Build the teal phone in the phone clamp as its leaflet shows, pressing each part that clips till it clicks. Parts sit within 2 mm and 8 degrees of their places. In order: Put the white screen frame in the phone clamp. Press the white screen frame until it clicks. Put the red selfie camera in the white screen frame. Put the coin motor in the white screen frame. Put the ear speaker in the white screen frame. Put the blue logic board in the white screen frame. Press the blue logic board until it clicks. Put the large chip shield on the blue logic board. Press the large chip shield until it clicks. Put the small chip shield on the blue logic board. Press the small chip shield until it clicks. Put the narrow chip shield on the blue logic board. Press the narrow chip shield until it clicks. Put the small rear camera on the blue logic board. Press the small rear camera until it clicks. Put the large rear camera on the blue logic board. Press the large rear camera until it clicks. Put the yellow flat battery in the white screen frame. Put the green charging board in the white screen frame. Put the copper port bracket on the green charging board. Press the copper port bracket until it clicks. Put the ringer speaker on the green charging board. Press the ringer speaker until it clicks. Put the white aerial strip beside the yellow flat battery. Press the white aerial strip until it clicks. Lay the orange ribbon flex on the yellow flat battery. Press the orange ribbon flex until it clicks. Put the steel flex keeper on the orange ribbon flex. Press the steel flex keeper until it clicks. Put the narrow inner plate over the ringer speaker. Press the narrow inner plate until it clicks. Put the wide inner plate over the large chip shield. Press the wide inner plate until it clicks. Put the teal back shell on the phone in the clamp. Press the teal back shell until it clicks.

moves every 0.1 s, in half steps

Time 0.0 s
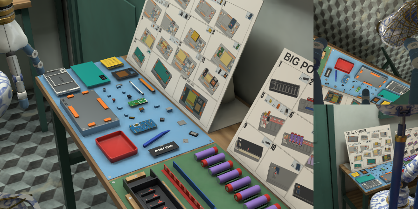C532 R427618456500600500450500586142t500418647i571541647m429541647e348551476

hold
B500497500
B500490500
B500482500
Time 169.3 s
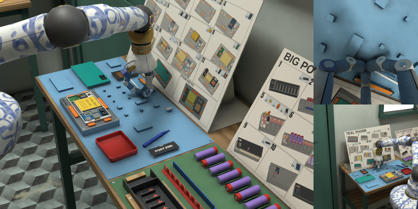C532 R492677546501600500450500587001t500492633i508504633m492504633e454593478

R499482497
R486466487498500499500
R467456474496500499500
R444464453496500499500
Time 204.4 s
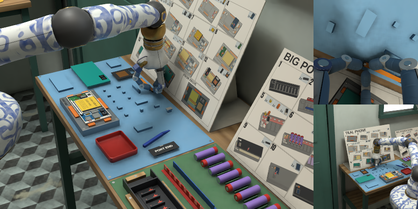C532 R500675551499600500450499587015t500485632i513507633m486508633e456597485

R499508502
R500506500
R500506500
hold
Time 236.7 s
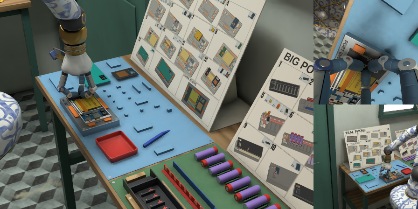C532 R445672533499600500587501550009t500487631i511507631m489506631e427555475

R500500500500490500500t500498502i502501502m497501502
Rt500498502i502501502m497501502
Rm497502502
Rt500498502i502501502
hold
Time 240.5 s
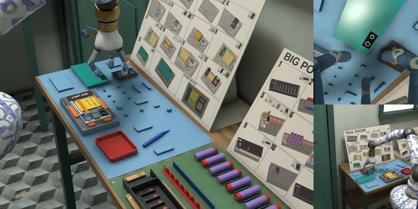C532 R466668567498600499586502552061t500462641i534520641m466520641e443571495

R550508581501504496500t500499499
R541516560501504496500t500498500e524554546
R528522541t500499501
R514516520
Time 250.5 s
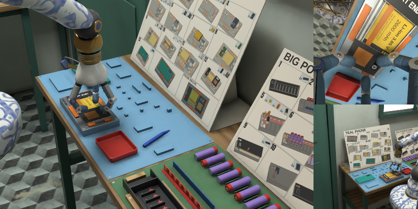C532 R459666508500600499585501553040t500473633i525515634m476514633e421558453

Ri499499499
R500500500
hold
hold
Rt500494506i505503506m495503506
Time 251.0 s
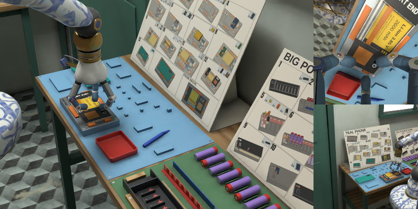C532 R459665508500600499585501553039t500473633i524514633m476514633e420557453

Rt500480513i520511514m480511514
Rt500459515i532518515m468518515
Rt500458508i536521508m464521508
Rt500469500i529517500m471517500
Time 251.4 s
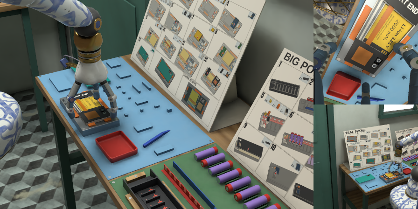C532 R459665508500600499585501553124t500429649i560535649m440535649e420557453

Rt500484497
Rt500493499
Rt500497500
Rt500501500i499500500
R497500514500492500500t500508500i496497500m504498500
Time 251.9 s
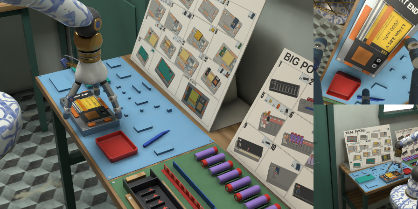C532 R459665508500600499585501553142t500419647i571541647m429541647e420557453

R493502533500480500500t500506500i496497500
R485502561500470500500t500504500i496498500m504498500
R478496590500462500500t500502500i496498500m503498500
R472494607500458500500t500502500i496498500m503498500
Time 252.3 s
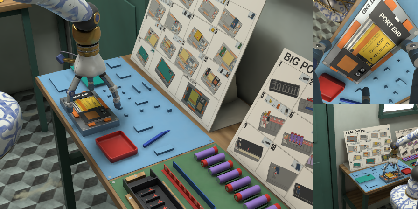C532 R456665521500600499572501569134t500426647i565537647m434538647e426559460

R471494608502458501500t500502500m503498500
R474496607502460501500t500503501i494497501m505497501
R473498609502458501500t500514503i480488503m520489503
R471502608500458500500t500501500i497498500m502498500
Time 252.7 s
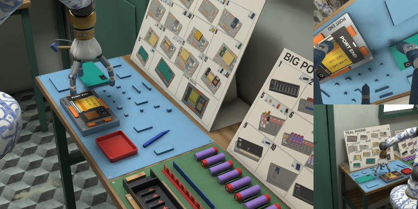C532 R450664545500600499546501589116t500432648i556532648m443533649e436563475

R472504607501458498500t500509501i489494501m512493501
R474506605503460499500t500493498i512507498m490506498
R473508603502460501500t500494498m491505498
R477518585502464501500
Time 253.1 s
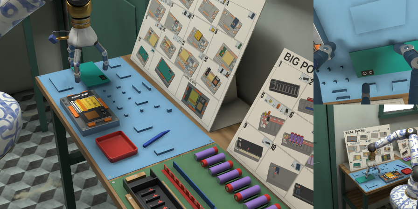C532 R444665568500600499516501599120t500430648i558534648m442534648e443571494

R484532560503468499500
R493530532503478499500
R498514512
hold
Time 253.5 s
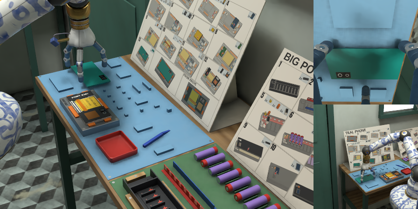C532 R442671577500600499500501600127t500428647i562536647m438536647e446577502

hold
R500500500
hold
R501502498
R503510497
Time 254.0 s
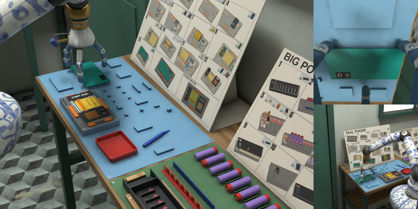C532 R442671577500600500500500600128t500428647i562536647m438536647e446577502

R505516498500502500500
R503516499
R500514500
R500510500
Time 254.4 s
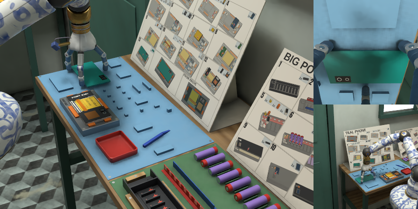C532 R442674576500600500501500600128t500428647i562536647m438536647e447578503

R500506500
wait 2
Rt500505500i498499500m502499500
Ri497498500m504498500
hold
Rt500500501i500500499m499500500
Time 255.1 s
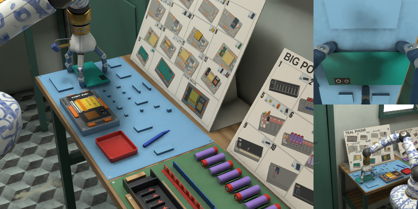C532 R442675577500600500501500600120t500433647i560535647m441534647e447579503

Rt500502501i496498501m504498501
Rt500500499i499499500m501499500
Rt500501500i497498501m503498501
Rt500505501i492496501m507496501
Rt500503500i498499499m502499499
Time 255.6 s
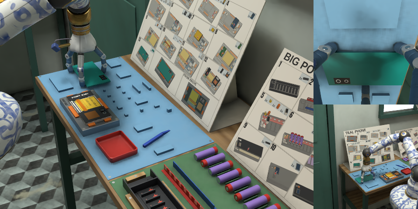C532 R442675577500600500501500600111t500436647i555532648m445531648e447579503

Rt500501500i499500500m501500500
Rt500504500i495498500m506497500
Rt500507501i490495501m511494501
hold
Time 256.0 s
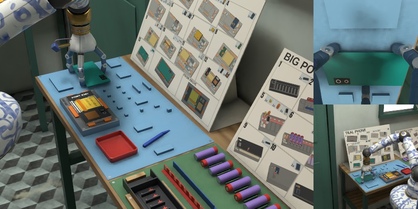C532 R442675577500600500501500600106t500439648i552529648m446532647e447579503

Rt500509500i489495500m513493500
Rm513492500
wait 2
Rt500503500i492501500m512494500
Rt500501500i495503500m509495501
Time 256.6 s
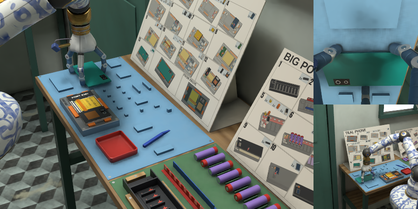C532 R442675577500600500501500600102t500443647i551526647m445531647e447579503

R500498500t500499500i498505500m506497501
R500490500t500498500i499505500m505498501
R500478494t500497500i500504500
R502460475i500503500m505499500
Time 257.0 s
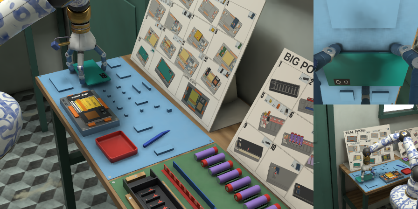C532 R442673576500600500501500600106t500440647i552529647m444532647e446577502

R506448453t500501500i497501500m509496501
R510460421t500506500i493496500m511493500
R512482398t500508500i491495500m513492500
R513492388499502502500i491496500m513492500
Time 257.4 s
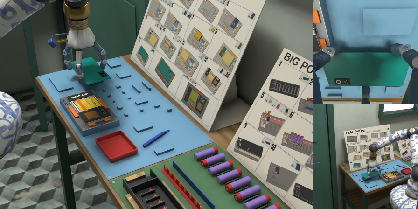C532 R444665560501600500501500600104t500441647i551527647m446532647e442569486

R513496388t500508500i490498500m513492500
R513500388t500505500i493501500m510494501
R514504386498500499500t500502500i495502500m508495501
R512508390t500501500i497503500m507496501e459496410
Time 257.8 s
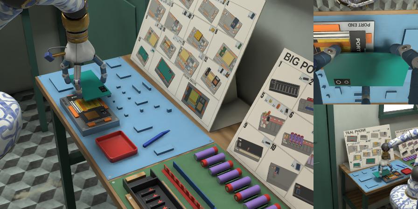C532 R447665538500600500502500600103t500442647i551527647m445532647e434565464

R511508400497502501500t500500499i498503500m506496501e462502421
R508508420i499503500m505497500e469502443
R504508451t500499500i500502500e480502466
R504506476498500499500m505497500
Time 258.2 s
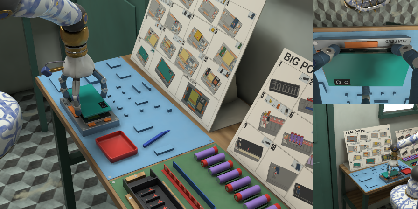C532 R449667518500600500502500600106t500440646i552529647m444532646e428566450

Ri500502500m504498501
R500500500
Rt500501500m505497501
Rt500505500i494499500m510494500
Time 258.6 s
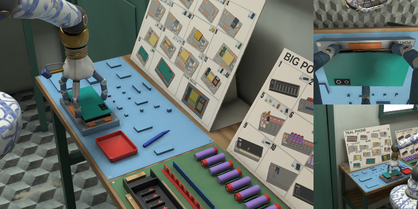C532 R449667517501600499503501600107t500440647i552529647m444532647e427565450

R498504499497498501500t500507500i491497500m513493500
R498508499t500507500i490497500m513492500
R500506500497498501500t500504500i493500500m511494501
R500504500t500502500i496502500m508495501
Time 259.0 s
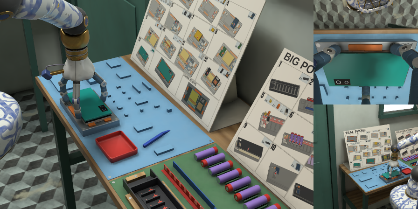C532 R449668517500600498501502600104t500442647i551528647m445532646e428566451

R500504500t500501500i497503500m507496501
R500504500t500499500i498503500m506496501
Ri499502500m505497500
Ri500502500
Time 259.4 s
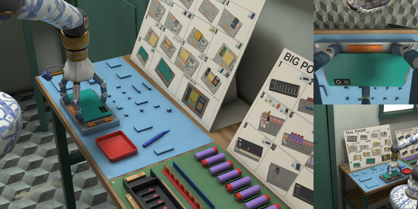C532 R449669517500600498501502600106t500440647i551529647m444532646e429566451

hold
Ri500501500m504498501
Rm503499501
Rm501499500
Rt500499500i500501500m499500500
Rt500498500i501501500m499500500
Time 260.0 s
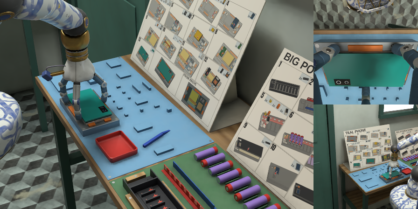C532 R449669517500600498501502600108t500440647i552530647m443533646e429566451

Rt500497500i502502500m499501500
Rt500497500i503502500m498501500
Rt500493500i506504500m495503500
Rm497501500
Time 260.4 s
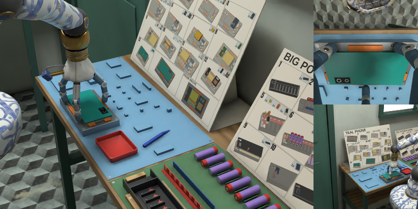C532 R449669517500600498501502600118t500434647i557533647m440535646e429566451

Rm499500500
Ri502501500m501499501
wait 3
Rm501500500
R500498500
R500496500
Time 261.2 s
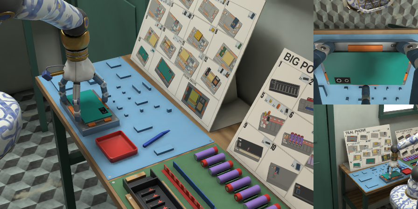C532 R449669517500600498501502600121t500432647i559534647m441535647e429566451

R500492500
R500484500503500499500
R499482497504500499500
R499490497
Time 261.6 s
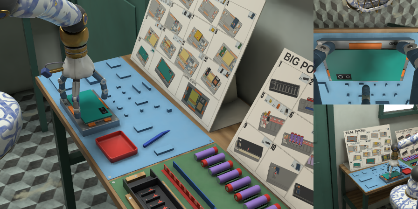C532 R449666517500600499501501600121t500432647i559534647m441535647e427565449

R500498500
hold
hold
R502500501t500503500i498499500m502499500
R505500504t500509500i493496500m507496500
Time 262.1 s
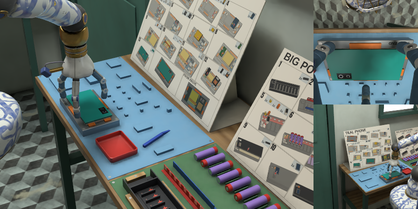C532 R449666517500600499501501600120t500432647i559534647m441534647e427565449

R505500504t500511500i490494500m509494500
R506500502t500509500i490494500m509494500
R506500502t500506500i490494500m509494500
R506502502t500504500i490494500m510494500
